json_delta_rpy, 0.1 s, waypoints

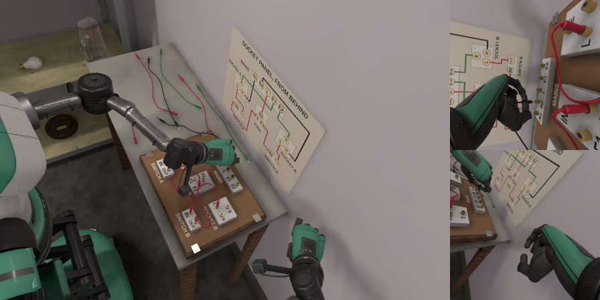R 672 -342 115, 22 22 -95, 68 67 31, 5, tips 18 32 106, 18 61 107, 7 43 75, -10 40 66, -21 39 60. L 652 -19 81, 46 45 -76, -81 57 -15, 0, tips 18 -37 106, 21 -54 108, 7 -45 63, -10 -43 56, -22 -42 51. Base. Camera 313 -462 900, 35 46 -82, 87 -48 10

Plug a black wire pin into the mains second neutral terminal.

{"right": {"position": {"x": 0.1, "y": 0.0, "z": -0.1}, "grip": 0.06, "thumb": {"thumb_x": 0.0, "thumb_y": -0.7, "thumb_z": -0.8}, "index": {"index_x": 0.1, "index_y": -0.3, "index_z": 0.3}, "middle": {"middle_x": 0.0, "middle_y": 0.0, "middle_z": 0.1}, "ring": {"ring_x": -0.4, "ring_y": 0.1, "ring_z": 0.2}, "little": {"little_x": 0.4, "little_y": 0.0, "little_z": 0.2}}, "left": {"position": {"x": 0.3, "y": 0.0, "z": -4.7}, "rotation": {"roll": 0.2, "pitch": 0.2, "yaw": 0.1}, "thumb": {"thumb_x": 1.9, "thumb_y": -11.0, "thumb_z": -6.1}, "index": {"index_x": 1.0, "index_y": 11.0, "index_z": -8.0}, "middle": {"middle_x": 0.0, "middle_y": 0.0, "middle_z": -0.1}, "ring": {"ring_x": -0.3, "ring_y": 0.6, "ring_z": 0.1}, "little": {"little_x": 0.8, "little_y": 1.0, "little_z": 0.0}}, "base": {"forward": -0.1, "left": 0.1, "turn_left": 0.0}}
